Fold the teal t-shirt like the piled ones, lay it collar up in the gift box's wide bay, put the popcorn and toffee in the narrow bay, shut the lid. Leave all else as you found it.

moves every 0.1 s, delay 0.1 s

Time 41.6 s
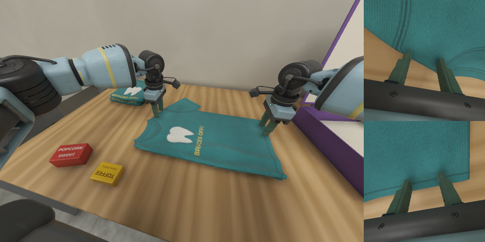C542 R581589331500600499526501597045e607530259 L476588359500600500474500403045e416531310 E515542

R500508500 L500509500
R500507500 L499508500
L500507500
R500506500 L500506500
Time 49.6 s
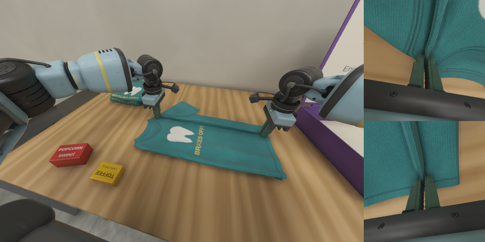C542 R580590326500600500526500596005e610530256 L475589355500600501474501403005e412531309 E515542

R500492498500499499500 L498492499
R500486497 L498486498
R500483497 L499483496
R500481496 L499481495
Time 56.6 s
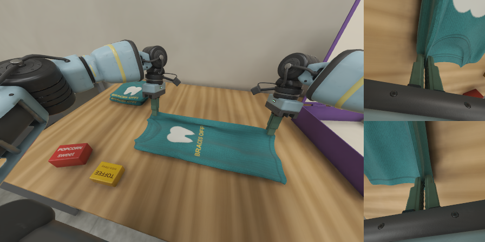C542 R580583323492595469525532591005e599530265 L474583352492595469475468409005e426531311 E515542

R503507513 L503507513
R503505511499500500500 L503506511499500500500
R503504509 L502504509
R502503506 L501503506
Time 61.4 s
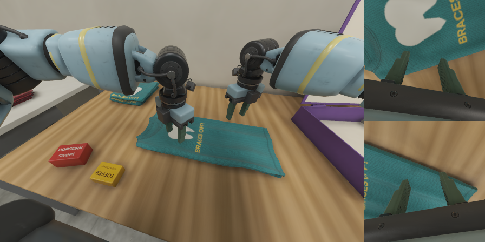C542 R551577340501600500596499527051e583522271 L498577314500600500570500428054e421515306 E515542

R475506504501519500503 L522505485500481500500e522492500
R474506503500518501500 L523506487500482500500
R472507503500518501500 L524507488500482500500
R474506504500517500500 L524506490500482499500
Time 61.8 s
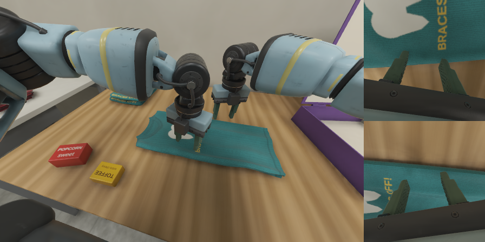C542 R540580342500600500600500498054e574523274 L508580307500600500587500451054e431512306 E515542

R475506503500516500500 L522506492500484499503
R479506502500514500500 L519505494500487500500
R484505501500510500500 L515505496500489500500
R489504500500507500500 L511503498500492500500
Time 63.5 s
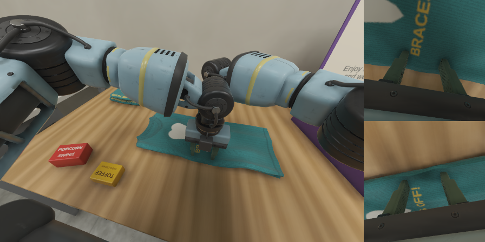C541 R529589344500600500597500475054e565529277 L518589305500600500596500473054e442516308 E515542

L500506500
R500505500 L500505500
L500504500
L500504500499500500503
R500504500
hold
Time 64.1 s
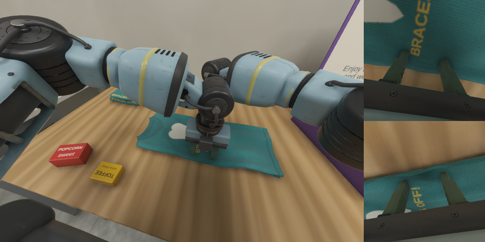C541 R529589344500600500597500475054e565529277 L518589304500600500596500473056e442516308 E515542

L499504500499500500497
hold
hold
L500504500
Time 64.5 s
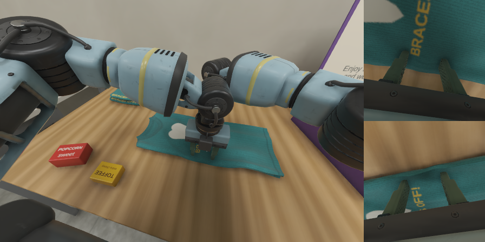C541 R529589344500600500597500475054e565529277 L518589304500600500596500473054e442516308 E515542

hold
hold
R500504500500500500490 L500504500500500500490
R500504500500500500490 L500504500500500500490
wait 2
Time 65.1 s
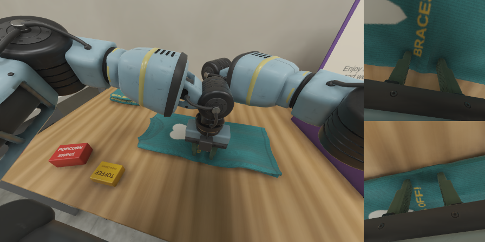C541 R529589344500600501597500475045e566528277 L518589304500600500596500473044e442516308 E515542

R500504500499500500490 L500503500499500500490
L500503500499500500490
hold
L499504501
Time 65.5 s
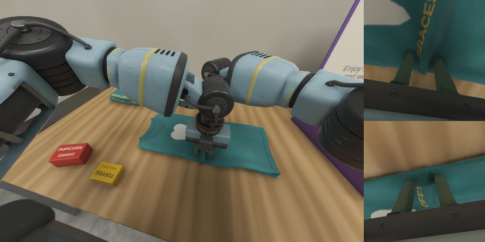C542 R529589344500600500597500474035e565529277 L518589304500600500596500473035e442516308 E515542

R500505500500500500490 L499504501500500500490
hold
R500504501
hold
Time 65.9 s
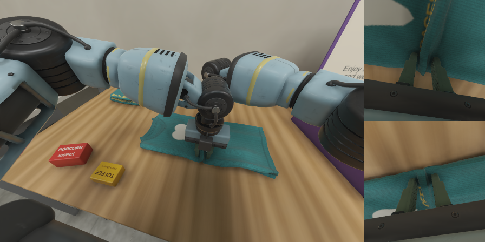C541 R529589344500600500597500474026e565529277 L518589304500600500596500473025e442516308 E515542

R500504500500500500490 L500503500500500500490
hold
L500504500
hold
R500504501499500500491 L500504500499500501492
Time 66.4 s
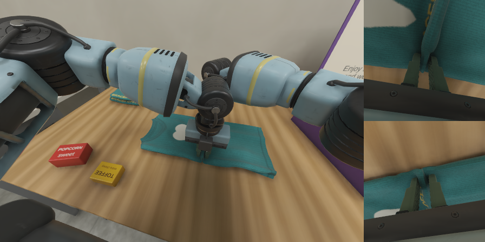C541 R529589344500600501597500474017e566528277 L518589304501600500596500473016e442516308 E515542

hold
hold
R500505500
hold
R500504501
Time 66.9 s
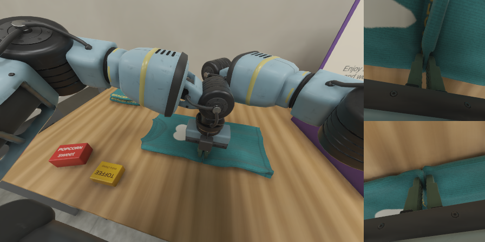C541 R529589344500600500597500474009e565529277 L518589304500600500596500473008e442516308 E515542

hold
R500504500
hold
L499503500
hold
hold
L500504500
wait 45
L499502500
R500502500 L499501500
R500499500 L500498500
R500496501 L500494500
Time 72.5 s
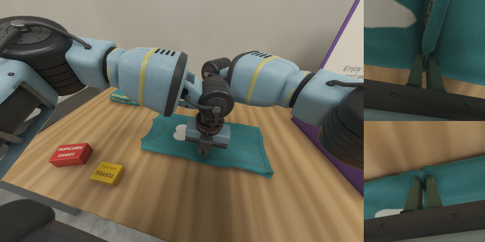C542 R529589343500600500597500474009e565528276 L518589304500600500596500473008e442516307 E515542

R500491500 L500490500
R499487500 L499487500500499499500
R500484500 L499484500
R500483500 L500482500
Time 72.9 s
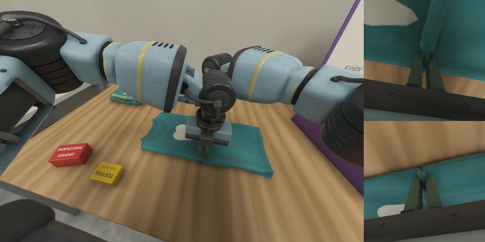C542 R528585343500600500597500474008e565526276 L517584304501600500597499474008e441513307 E515542

R500482499 L500482499
R499481499 L500481499
R499481499 L500481499
R500481499 L500481499
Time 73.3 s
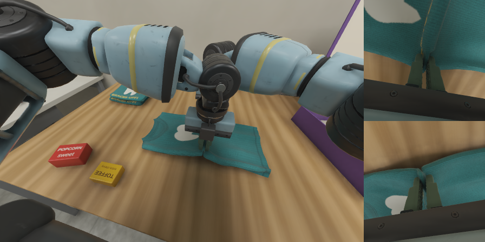C542 R528576343500600500597500474008e564522275 L518576304501600500597499474008e440510305 E515542

R500481499 L500481498
R500481499 L499481498
R499481499 L499481499
R499481498 L499481498
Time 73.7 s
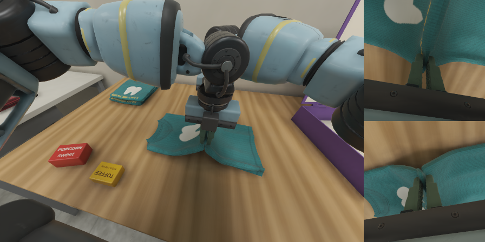C542 R528568343500600500597500474008e562518274 L517568303501600500597499474008e439506304 E515542

R499481497 L499481498e499500500
R500481496500501500500 L499481497e499500500
R500482497 L499482497e500496498
R500481497 L499481497
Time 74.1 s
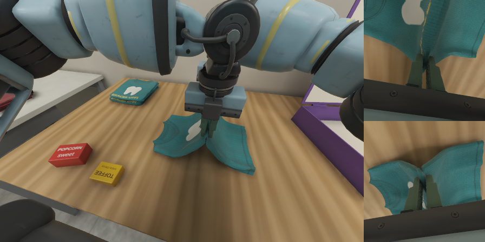C542 R528559341500600500596500474008e561514273 L517559302500600500597499474008e439505303 E515542

R498482496 L499481496
R498482496 L499482496e501498499
R499481497 L499482496e502502501
R500482497 L499482497e502500500
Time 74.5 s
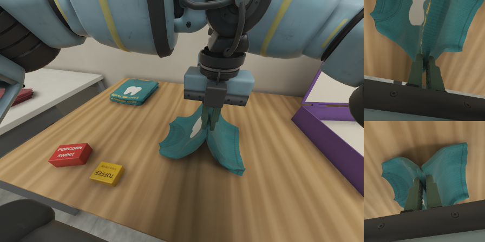C542 R527551340500600500596500474008e560511272 L516551300500600500597499474008e439504302 E515542

R499482496 L499482497e501494497
R499481496 L499481496
R499481495 L499481495
R499482495 L499481495
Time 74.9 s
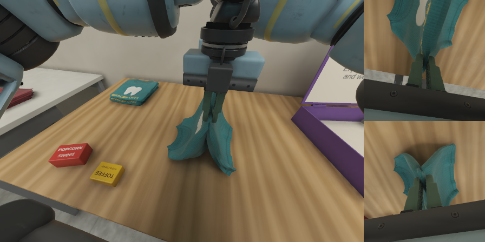C542 R527543338500600500596500474008e557507270 L516543299500600500597499474008e439501301 E515542

R499483495 L499483495
R498483495 L499483495
R499484495 L499484495
R499487496 L499487495
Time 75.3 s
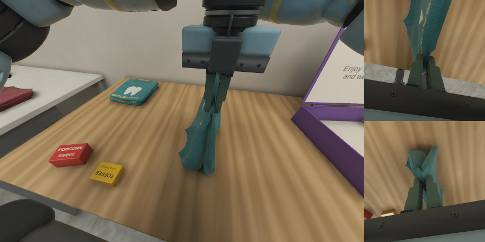C542 R526536336500600500596500474008e555504269 L516535297500600500597499474008e439497298 E515542

R499490497 L499490497
R499492498 L499492498
R500494498 L499494499
R500496499 L500496499
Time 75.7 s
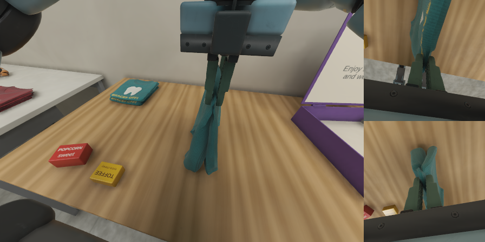C542 R526531335500600500596500474008e554503268 L515531295500600500597500474008e439496297 E515542

hold
hold
hold
hold
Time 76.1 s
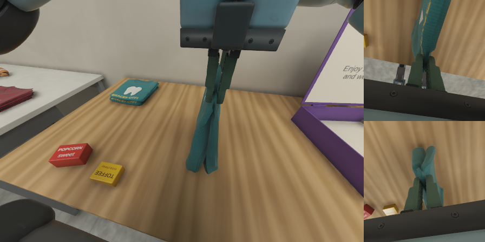C542 R526531335500600500596500474008e553503268 L515530295500600500597500474008e440496297 E515542

hold
hold
hold
hold
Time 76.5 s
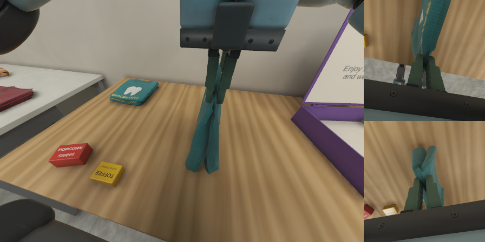C542 R526531335500600500596500474008e553503268 L515530295500600500597500474008e440496297 E515542

hold
hold
hold
hold
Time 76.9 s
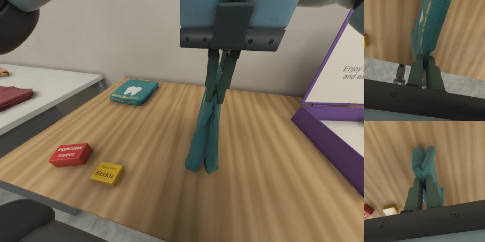C542 R526531335500600500596500474008e553503268 L515530295500600500597500474008e440496297 E515542

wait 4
R500499499
R501498499500501500500 L499500500501501500500
R502498499500502500500 L499499500501503501500
R503498499500504500500 L498498501500504501500
R505498499500506501500 L497498501500506500500
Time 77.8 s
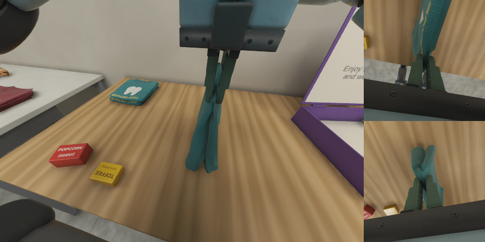C542 R527530334500600500596500470008e554502268 L515530295499600500596501471008e440496297 E515542

R505498499500507501500 L495498502500507500500
R506497498500508501500 L495498502500508501500
R507497498501509501500 L495497503500510501500
R509496497501511501500 L495496504501511501500
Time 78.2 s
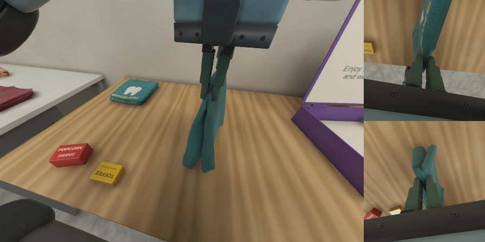C542 R530529333499600501591502459008e559501267 L513529296499600500591501459008e438496298 E515542

R509495497501512501500 L494496504501511502500
R508495497501511502500 L494495504501511502500
R508496497501511502500 L494495505501511502500
R508495496501511502500 L495495505501511502500
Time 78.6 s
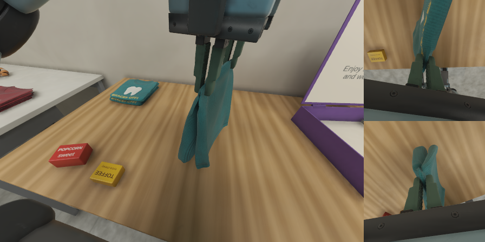C542 R533527332497600502584504446008e563499266 L510527298497600502584504446008e438497298 E515542

R508495496501511503500 L495495505502512502500
R508495496502512503500 L495495506502512502500
R508495495502512502500 L495495506502511503500
R507494495502511502500 L495495507502511503500
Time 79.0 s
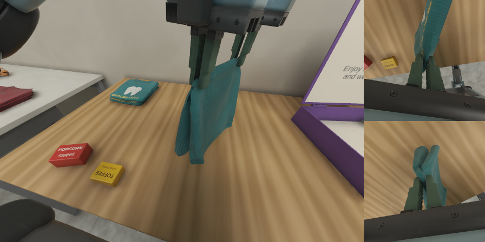C542 R537525330494600506571509430008e572497262 L508525301494600506571509431008e438497298 E515542

R507495495502511502500 L496495507503511502500
R507495495502511502500e513492490 L496495507503511502500
R507494495502511502500 L496494507503511502500
R506493495503511503500 L497493507503512502500
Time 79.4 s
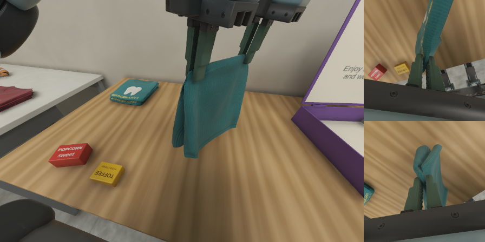C542 R539523328492599510560513421008e577495259 L506523304492599511560513421008e438497298 E515542

R506494495503512503500 L497494508503511502500
R506494495503511502500 L498494509503511503500
R505494496504511502500e514501495 L498494510504511503500
R505493497505511502500e516505497 L498494510505511502500
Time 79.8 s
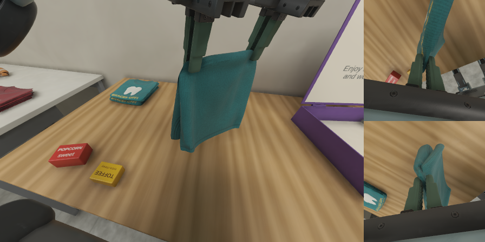C542 R542519326491598518543520412008e584492255 L505520308491598518543520412008e438496298 E515542

R505494497505511502500e515505497 L498494511505511502500
R505493497505511502500e514505496 L499493512505511502500
R505493497505511502500e513506496 L499493512506511502500
R504493497506511502500e512505497 L500493512507511502500e497495496
